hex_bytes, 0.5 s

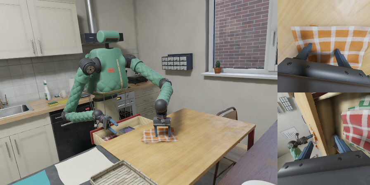R -225 561 1248, 74 41 -53, -26 91 33, 73. L 116 561 1088, 1 100 0, -97 1 24, 76. Base. Camera 707, -2 23 97, 100 8 0

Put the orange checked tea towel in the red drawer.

806802800800800800566903AB37FE8047F6B4F4F1800800800
